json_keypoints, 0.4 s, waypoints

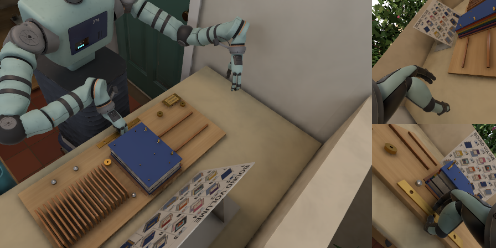R 424 -162 16, 0 0 -100, 99 -11 0, 7, tips 14 24 91, 15 50 92, 5 37 57. L 667 228 168, 0 0 -100, -73 68 0, 60, tips 13 -3 104, 18 -76 105, 4 -76 105. Base. Camera 913 -549 858, -30 55 -78, 81 58 10
{"right": {"points": [423.7, -162.2, 135.6, 410.8, -160.9, 15.6, 437.7, -164.0, 15.7], "thumb": [14.2, 23.8, 90.7], "index": [15.1, 50.0, 91.5], "middle": [5.2, 36.7, 57.3]}, "left": {"points": [666.7, 228.3, 288.0, 637.7, 255.4, 167.9, 696.1, 200.7, 168.1], "thumb": [13.0, -3.2, 104.2], "index": [17.8, -75.6, 105.3], "middle": [3.5, -75.9, 105.4]}, "base": [0.0, 0.0, 0.000]}

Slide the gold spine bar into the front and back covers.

{"right": {"points": [425.9, -163.1, 173.6, 415.8, -162.6, 53.7, 435.7, -164.9, 53.6], "thumb": [15.2, 28.7, 88.1], "index": [16.2, 42.7, 88.7], "middle": [5.2, 36.7, 54.4]}, "left": {"points": [667.1, 226.6, 288.0, 638.2, 254.0, 168.0, 696.5, 199.9, 168.0], "thumb": [13.2, -3.8, 104.2], "index": [17.7, -75.9, 105.2], "middle": [3.6, -76.0, 105.4]}, "base": [-0.3, -0.5, 0.000]}
